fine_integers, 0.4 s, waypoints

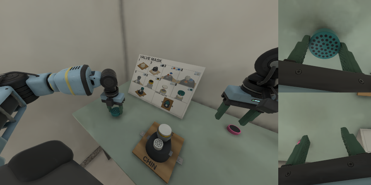R 558 -158 166, 0 -1 -100, -11 99 -1, 64. L 481 327 40, 0 1 -100, 23 -97 -1, 58. Base. Camera 216 40 444, 71 37 -60, 46 -89 0
55841,-15805,16571,1726,-31331,103,6362,48060,32682,3972,-31146,-3673,39,5789,0,0,0

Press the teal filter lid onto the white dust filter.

55844,-15813,16585,1725,-31331,98,6362,46682,21163,12183,-31124,-3653,69,4794,-5,-6,-1
